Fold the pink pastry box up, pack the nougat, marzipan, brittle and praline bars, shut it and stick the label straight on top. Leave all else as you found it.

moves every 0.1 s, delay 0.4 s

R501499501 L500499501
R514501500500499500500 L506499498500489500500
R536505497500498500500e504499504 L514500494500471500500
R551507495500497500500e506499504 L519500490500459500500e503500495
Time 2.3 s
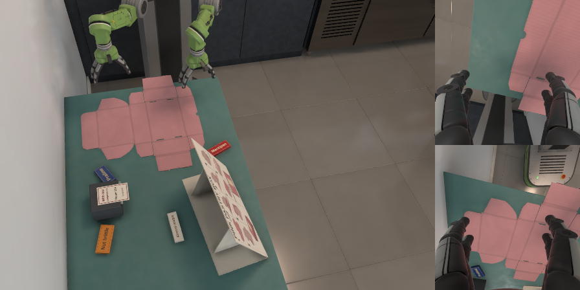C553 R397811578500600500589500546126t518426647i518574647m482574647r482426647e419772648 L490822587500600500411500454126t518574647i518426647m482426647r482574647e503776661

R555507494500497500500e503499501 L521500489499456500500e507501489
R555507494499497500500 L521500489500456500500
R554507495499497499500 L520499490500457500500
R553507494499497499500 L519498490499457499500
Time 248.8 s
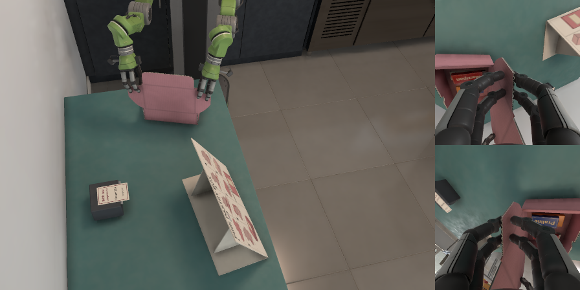C553 R427807552518589457525538589005t519491647i518512646m482510647r482490647e424783649 L498807546474589462506463408006t518509647i518488647m482491648r482510647e521788637

Rt501507497i500492495m500489496r500511495 Lt500488495i500513493m500517492r500483492
Rt501512495i500486493m500482493r500518492 Lt500484493i500518490m500522489r500478489
Rt500514493i500481490m500478489r500522489 Li500517490
Ri500482491
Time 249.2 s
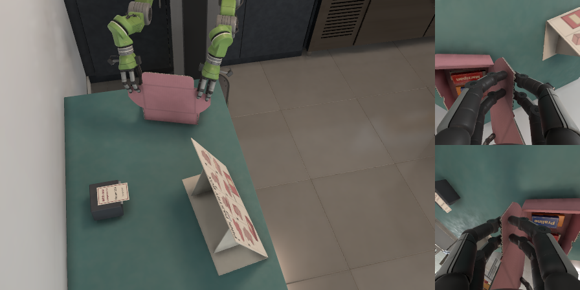C553 R427807552518589457525538589003t518489647i518508647m482509647r482491647e424783649 L498807545474589462506463407003t518511647i518493647m482490647r482509647e521788637

R501499504501509499500 L499498505501491501500
R504499510504525497500t500512494 L498499511504475503500i500517491
R506499515505536494500i500484492 L496499516505465506500
R508500517504539492500 L494500517505462508500
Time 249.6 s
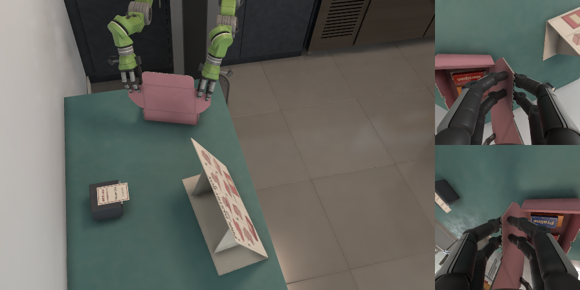C553 R427807553518589457524538589000t518492646i518506645m482507646r482493647e424783649 L498807545474589462506463407000t518508646i518494646m482493646r482507647e521788637

R509501516503539489500 L492501517505461511500
R511503515503539486500 L491502517505461513500
R512504514501538483500 L490504516503462516500
R512505514497536481500 L489505515499464519500
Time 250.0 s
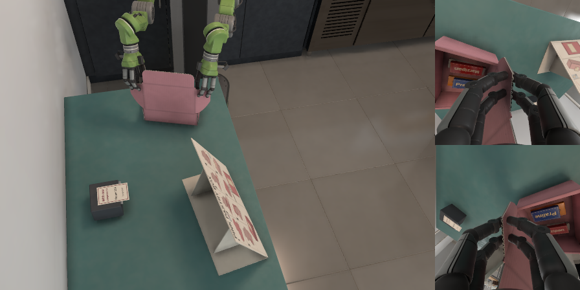C553 R428807557507590457559531575000t518491646i518506645m482507646r482493646e427784652 L497807550484590460543470415000t518508646i518494646m482492647r482506646e519789640

R512506515492533480500 L489506516495467521500
R513508516488529480500 L490508517491471521500
R511513518483522483500 L492513519485478519500
R509519521476514488500 L494519522478486516500
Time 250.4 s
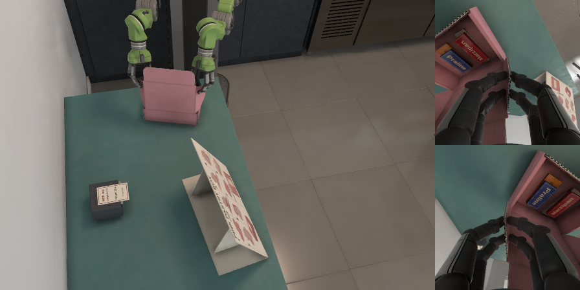C553 R432808562502590456595513530000t518492645i518506645m482507647r482493646e430785658 L494809556489590458587488452000t518507646i518494646m482492647r482506646e517790647

R507525523471507493500m500478488 L497525524472493511500
R504528522469502498500 L499528523469499506500
R502531520469499503500 L501531520468501501500t500490495i500519490m500521489r500482491
R500533516468498507500 L502533516467501498500
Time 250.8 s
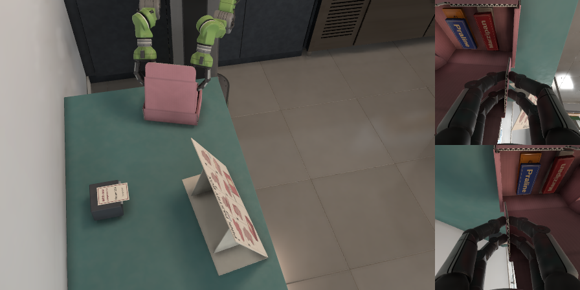C553 R437812569503577437599489492000t518493645i518506646m482507647r482494646e431795674 L491812563484577439599511488000t518507645i518493646m482493647r482506646e519800662

R501527513475498506500 L501527513474502497500
R502514508487498503500 L499514508487503498500
hold
hold
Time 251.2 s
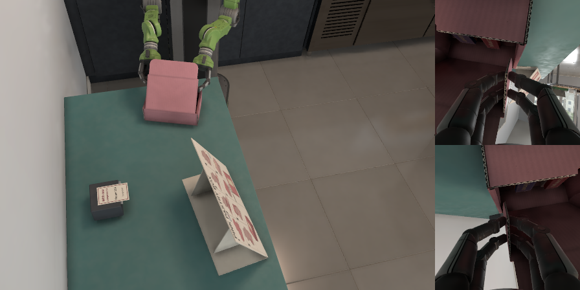C553 R438823577500543410599487494000t518493645i518506646m482507647r482494646e430810705 L492823571481542411598514486000t518507645i518493646m482492647r482505646e528815693

Rt500510496m500478487 L499501501499500500500
hold
hold
hold
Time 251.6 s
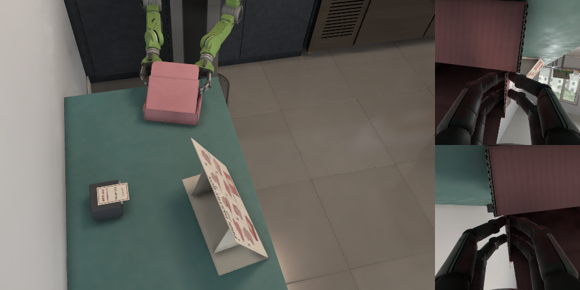C553 R438828579500527404600491497000t518493645i518506646m482507647r482493646e429813716 L492828573480527406598510482000t518507645i518493646m482493647r482506646e532817704

R500500501500500503500t500505498i500491496m500488494r500510496 L500500501500501497500t500495498i500510496m500511495r500490496
R500500501500499506500t500500499i500499500m500499500r500501500 L500500501500501494500t500501500i500501500m500501500r500499500
Rt500499500i500501500m500501500r500499500 L500500501i500499500m500499500r500501500
R500500501501499502500t500498500i500502500m500502500r500499500 L500500501501501498500t500501500i500498500m500498500r500501500
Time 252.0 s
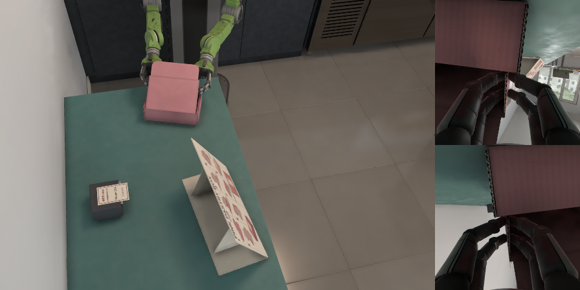C553 R438828579500527404600491497000t518493645i518506646m482507647r482493646e429813716 L492828574480526405598510482000t518507645i518493646m482493647r482506646e532817704

R499499504503494501500t500498500m500502500r500499500 L502499504502507499500t500501499i500498499m500498499r500501499
R497497508504488500500t500498500i500503500m500503500r500498500 L504498508504513499500t500502499i500497499m500497499r500502499
R497495511504484500500t500491500i500509500m500510500r500491499 L504496510505515499500t500509500i500491500m500490500r500509500
R497493512505481501500t500486500i500515500m500515499r500485499 L504493511505518499500t500515501i500486500m500485500r500515500
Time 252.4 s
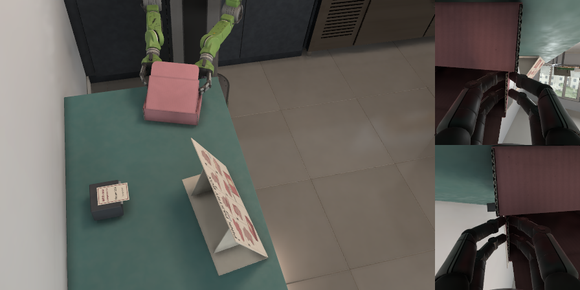C553 R438828579499527404600496498001t518491646i518508647m482508647r482491647e428813716 L492828574481527406598505481001t518509646i518492647m482492647r482509647e532817704

R496491512506477501500t500482501i500519501m500519500r500482500 L506492512506522498500t500518501i500482500m500482500r500518500
R492490512507475501500t500489500i500515500m500514500 L510491511507525498500i500486500r500514500
R485491512508474503500 L516491510507527497500m500492500
R475492511508475504500 L526491508507525496500
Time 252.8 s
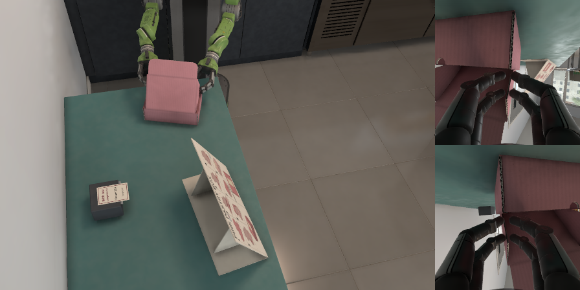C553 R437827583516533407599496516012t518485646i518513646m482513647r482486646e430811718 L494827577465533412593505464012t518515646i518487646m482486647r482513646e531816707

R465491510508477504500t500499500e492496474 L536491505507523495500e511498451
R469493508506484503500r500499500e481492464 L532493503506516495500
R484497503504492502500 L517496501503507497500
R496499501
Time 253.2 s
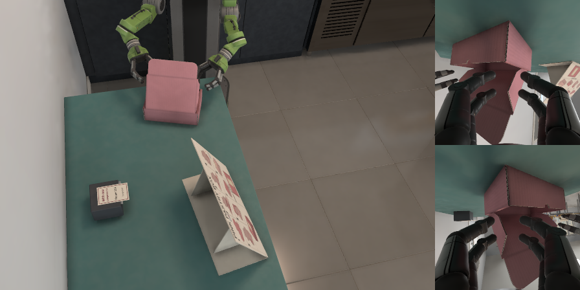C553 R433823588546543422587495549042t518471646i518529646m482529647r482471647e431811710 L499824582438542434575505434043t518530646i518471646m482471647r482529646e528815700

hold
L500500502
hold
hold
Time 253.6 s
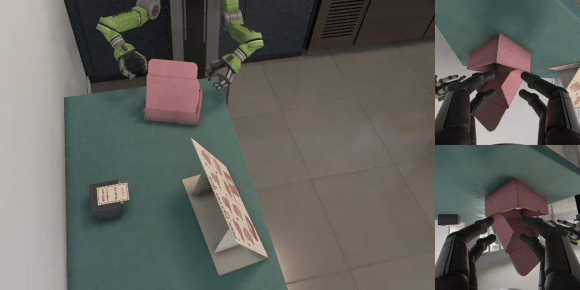C553 R424822591558549435576494564044t518470646i518530646m482530647r482470647e425809697 L508822583430549448562506421044t518530646i518471646m482470647r482530646e531814686

R500500500 L500501500
hold
L501500501
hold
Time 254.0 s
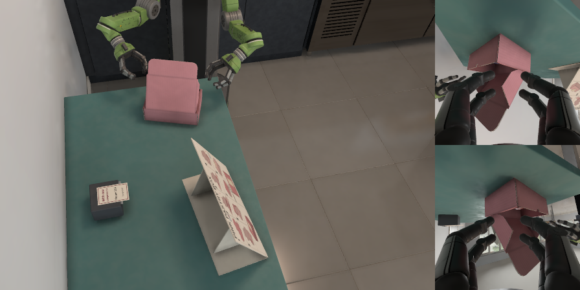C553 R424822591558549435576494564044t518470646i518530646m482530647r482470647e425809697 L508822583430549449562506421044t518530646i518471646m482470647r482530646e531814685

hold
R496499494510512492500 L504485497509488505500
R492498488519524484500 L508471493517476510500
R491497487522529481500 L509466492520471511500
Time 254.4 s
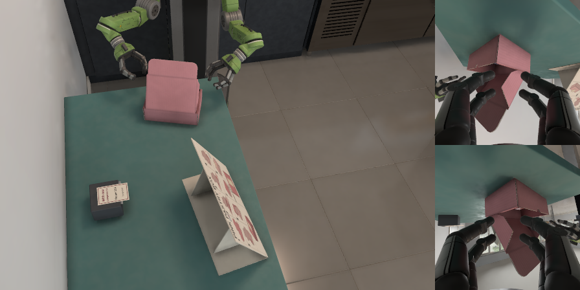C553 R424822591558550435576494564044t518470646i518530646m482530647r482470647e425809697 L509822583430549449562506422044t518530646i518471646m482470647r482530646e531814685

R491497487523531480500 L508465491520471511500
R491496486523530480500 L506463489520471509500e503487477
R491497486523530481500 L502463486521473506500
R492497484523530481500 L489465481518482497500
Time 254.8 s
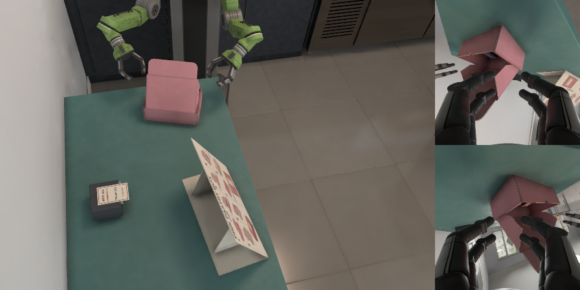C553 R422821588551553432586471542044t518470646i518530646m482530647r482470647e425808696 L511814581438553442576524440044t518530646i518471646m482470647r482530646e531813685

R492497483522531481500 L476468477515492488500
R492496481522531482500 L468470476512499483500
R495496476522531483500 L465473478510502481500
R500496466521530486500 L460480485509503482500
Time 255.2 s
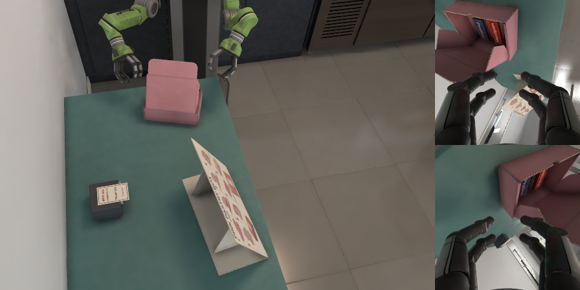C553 R417821581537563432579440488044t518470646i518530646m482530647r482470647e424804693 L513800575457566439589544485044t518530646i518471646m482470647r482530646e531807676

R505496457520530489500e498477447 L455488494507503485500
R509497452518528492500 L453498503504502489500
R512497450517526495500 L454504508502501492500
R512496454515524496500 L458506510502500494500
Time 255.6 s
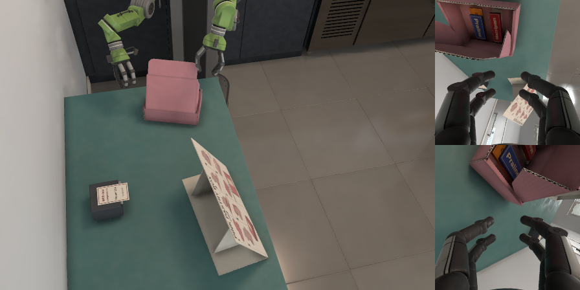C553 R414820571526575439543435438044t518470646i518530646m482530647r482470647e421797682 L499788565478584451597521492044t518530646i518470646m482470647r482530646e523790654

R511496457513522497500 L462506510501500494500
R517498470509516499500 L473511516502500496500
R528499487504508502500 L488522526503500498500
R536501500500502503500e511497496 L500530532504500500500e506522521
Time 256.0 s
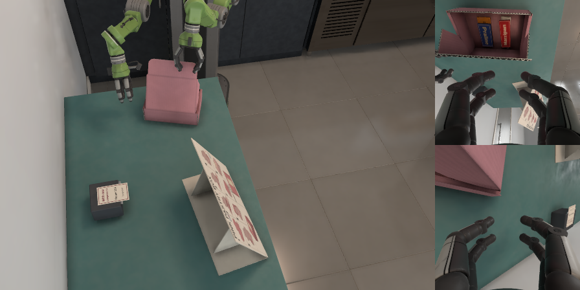C553 R416820550514588454505453412044t518470646i518530646m482530647r482470647e421784657 L479788567491590457599505490044t518530646i518470646m482470647r482530646e509782648

R538501504499500504500 L504533533503500501500
R538502503500500504500 L503535530502501500500i500499501
R537503502500500504500 L502538527502501500500
R536504502500500504500 L502539525503500500500
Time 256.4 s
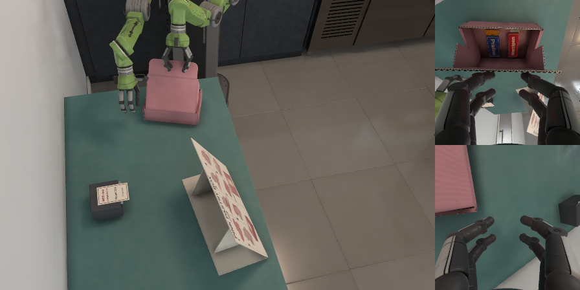C553 R425820539507592463487464408044t518470646i518530646m482530647r482470647e425770640 L470796575497591460600500491044t518530646i518471646m482470647r482530646e503783653

R536506503500500504500 L502539526505500499500
R535508505500500504500 L502537528506500499500
R534511506500500503500 L502536528507500500500
R526512506500500502500 L501531522506500500500
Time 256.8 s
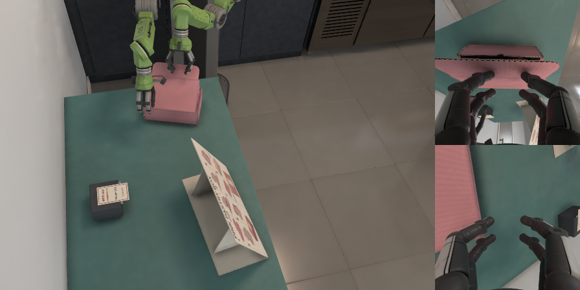C553 R441821540502593463489463408044t518470646i518530646m482530647r482470647e433770640 L472812588496593462600501490044t518530646i518470647m482470647r482530646e508794664

R512511504 L500522510504500500500
R502511502 L500516502
R499511500 L500513500501500499500
R499508500 L500517500503500499500
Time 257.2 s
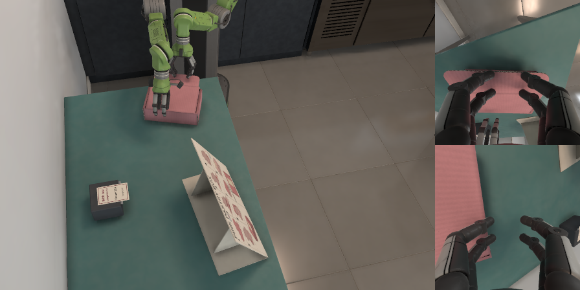C553 R456826541497593463491463408044t518470646i518530646m482530647r482470647e442770640 L473828599496596471600501491045t518530646i518470647m482470647r482530646e514801674

L500525501505500500500
R500504502 L501532504507500500500
Rt500498501r500497501 L501533505508500499500r500501501
Rt500497501r500496501 L500526503507500499500m500498500
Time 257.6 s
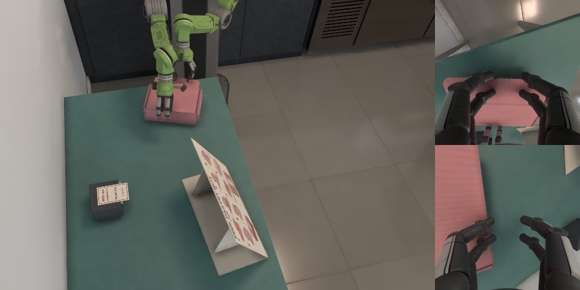C553 R457830541496593463491463408043t518471646i518530646m482530647r482472646e444772640 L473834600497596473600500491045t518530646i518469647m482471646r482530646e515803676

Rt501496502r500495501 L500519499506500499500m500498501
L500510492504500500500m500498501
Rt501495501r500494501 L499504487
Rt500495501r500494501 L499501484
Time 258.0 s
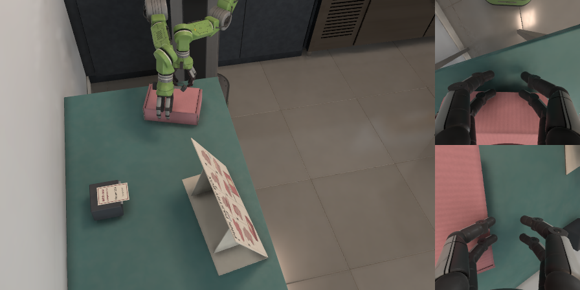C553 R457830541496593463491463408042t518472646i518530646m482530647r482473646e444772640 L473846602498598483600500491045t518530646i518469647m482471646r482530646e515805675

Rt500494501r500493501 L499498482
Rt500493501 L500491485r500499500
Rr500492501e500501501 L499481489498500500500e496497491
Rt500493501 L499473493497500500500m500500499r500499500
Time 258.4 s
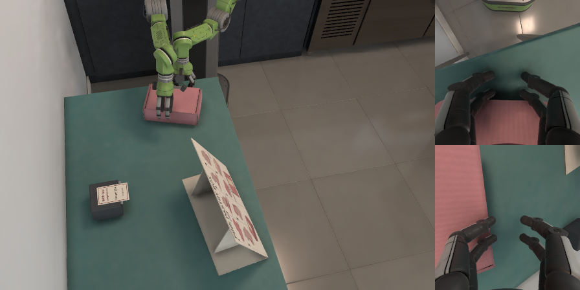C553 R457830541496593463491463408041t519473646i518530646m482530647r482473646e444772640 L472850599498599488600501491043t518530646i518471646m482470647r482531647e513804671

L500471496497500500500
L500472498497500500500
Rr500492502 L499474499497500500500
L499479499m500501500
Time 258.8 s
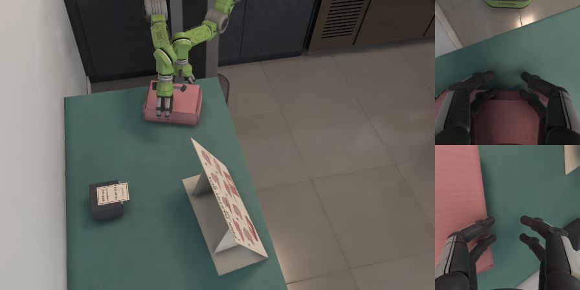C553 R457830540496593463491463408043t519471647i518530646m482530647r482471646e444771640 L472846593498599487600501491045t518530646i518470647m482469647r482530647e511803666

Rt499494501 L500489499499500500500
Rr500491501
hold
Rr500490501 Lm500501500
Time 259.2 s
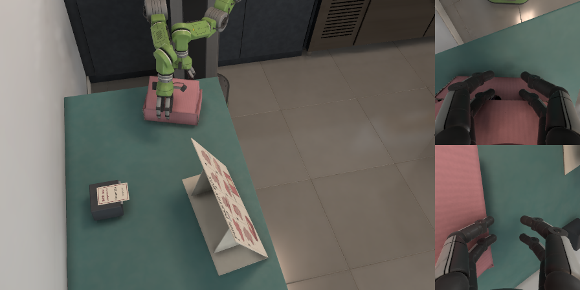C553 R457829540496593463491463408045t519470647i518530646m482530647r482472647e444771639 L472835593498599483600500491045t518530646i518469647m482469646r482530647e511800666

Rt500496501 L499496498499500500500
Rt500496500 L499495495498500500500r500500499
Rr500489500 L499495492497499501500m500501500
L499496490
R500507505495500500500 L499498492495500500500
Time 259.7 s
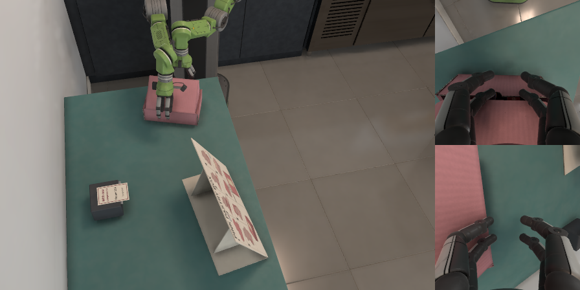C553 R457829540496593463491463408045t518469647i518530646m482530647r482472647e444771639 L472834593498598483600500490045t518530646i518469647m482470646r482530647e510799665

R500506508488500501500t500496501r500487501 L498499495489500501500r500498500
R500506511484500501500r500485501 L498500499484500501500m500497501r500496500
R500507512482500501500 L498500500483501501500m500495501r500495500
R500508512481500501500r500481502 L498500499483501501500r500494499
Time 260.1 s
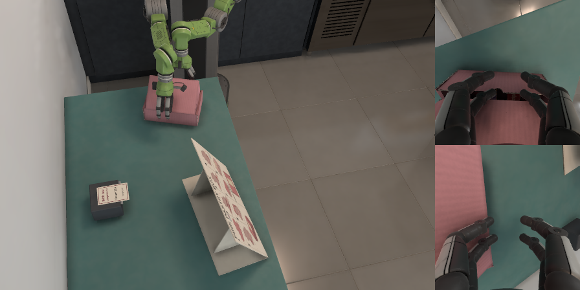C553 R457829540496592462491462408044t518470646i518530646m482530647r482474646e444771639 L472833590498598480600500491045t518530646i518469647m482472646r482532646e510799664

R500510512481500501500r500481501 L498499498483501502500m500494501r500493499
R500510511483500501500r500481501 L498494505486501502500m500493501
R500511510486500502500r500481501 L499485517491500501500r500493499
R500509507490501502500t500500499r500482500 L500487521m500497500r500499500
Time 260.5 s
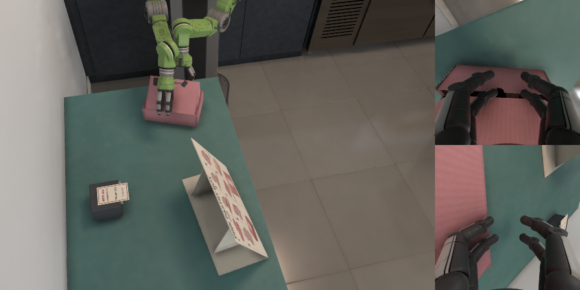C553 R457826542495581441493441420045t518470647i518530646m482530647r482475646e443782651 L472834590497592460600500491045t518530646i518469647m482474646r482533647e513805672

L500492512m500501500r500502501
R499507503498500500500 Lm500502500r500503501
Rt500501500i500499500m500498500r500492500 Lm500502500
Rt500505499i500493499m500493498r500505499
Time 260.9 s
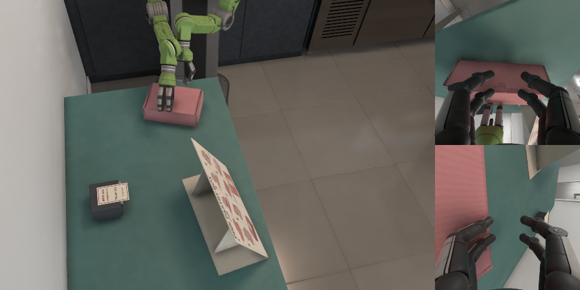C553 R457826544493567426494425434046t518469647i518530646m482530647r482469647e441792663 L472831594495584446600501491045t518530646i518469647m482468647r482527646e518810682

R499507502t500508498i500488497m500488497r500511497 L500500501
R497503501500501499500t500502500i500498500m500498500r500500501 L501499500500501500500t500498501i500504500m500503500r500497500
R487487501504503499500t500503501i500498501m500499501r500501501 L506494494502502500500t500498500i500504499m500504499r500496499
R475470503508505499500 L510490487504504500500t500493499i500511498m500510498r500490498
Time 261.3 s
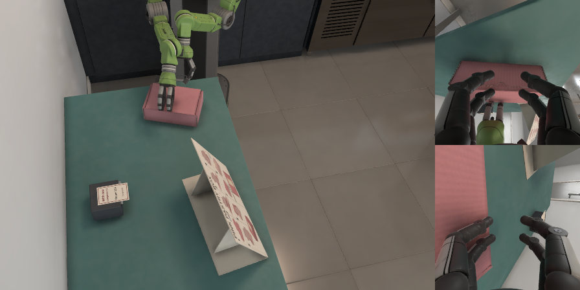C553 R458826544493565424495424436045t518469646i518530646m482529647r482470646e441794666 L472830595495584446600500491045t518530646i518469647m482469647r482529647e519810684

R465465505507504499500t500504501 L509491482505504499500t500498500i500502500m500502500r500498500
R459471506t500502499i500496499m500496499r500504499 L506496480506503499500t500494498i500508498m500508498r500493498
R456476506t500506498i500490497m500489497r500510497 L502499478507501499500t500501501i500497501m500498501r500503501
R455479505500502500500t500501500i500500501m500500501r500500501 L499503479506500499500
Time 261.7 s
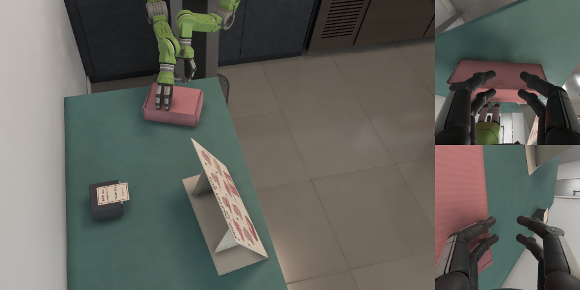C553 R454823545491568427492427432034t518474646i518524646m482524646r482476646e441793665 L474829593494585447599501489040t518528647i518473647m482472646r482527646e519809683

R452491496494507499500i500503501m500503501 L499507487504500500500
R451504487488513498500 L500511497t500501500
R450510484485517497500 L500512501
R450509484484518497500r500499500 L500512502
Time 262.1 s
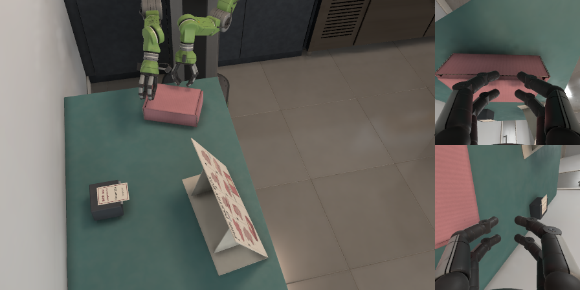C553 R436812548490571431490430429023t518479645i518518645m482518645r482482645e435789665 L475828584493590456599500485031t518524646i518477646m482477646r482523646e515806673

R450510483484517497500 L500516502
R454511482485516497500 L500520501
R471508488490510498500 L500520501
L500516500t502502502i500501500m500501500r500499500
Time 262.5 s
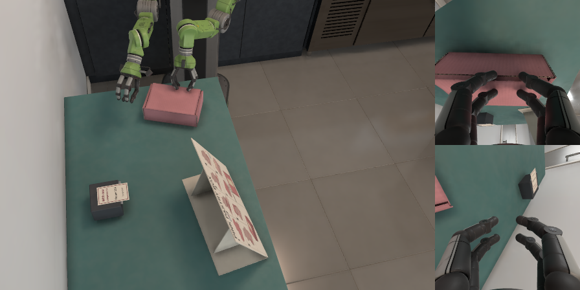C553 R414813543478560423475420445029t518477646i518523646m482523646r482478647e430792666 L475831582493590458599500486036t517526646i518474647m482474647r482525646e514805670

R500502498 L500498500505501501500t502498501i500507498m500506499r500494499
L502478500507501501500t502494500i500512497m500512497r500488497e494487484
L511459496507500501500t501500500i500498500m500498500r500502500e495481477
Re500502499 L523458497508500500500m500494501
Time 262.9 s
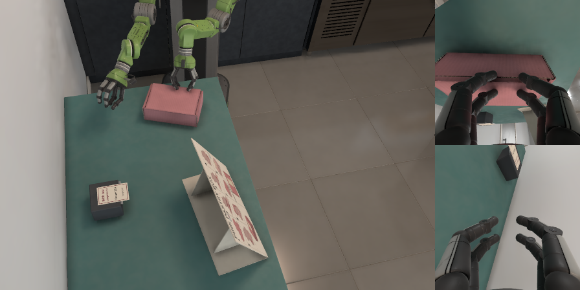C553 R398816538465547419464414465030t518477647i518523646m482523646r482477647e426796664 L475831582495590456599499486036t517526645i518474647m482475646r482525646e514805670

L535469496507500500500m500492502
L528484497504500500500t500501501
hold
L502499500
